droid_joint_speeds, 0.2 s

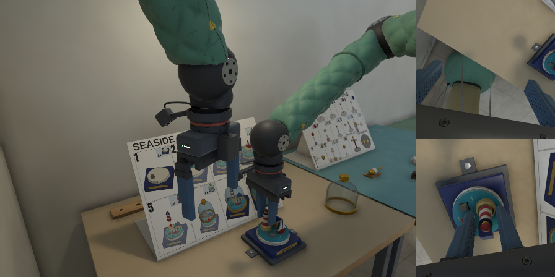R joints 90 60 -122 132 -113 67 6, 519 -270 78, 0 0 -100, 94 -35 0, 28. L joints 135 1 -140 128 -65 31 -88, 512 -48 249, 0 0 -100, 0 -100 0, 110. Torso joints 819. Camera 254 270 490, 60 -73 -32, -78 -63 -4

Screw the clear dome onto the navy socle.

[0.12, 0.07, 0.09, 0.10, 0.16, 0.13, -0.04, 0.75, 0.00, 0.00, 0.00, 0.00, 0.00, 0.00, 0.01, 0.00, 0.000]
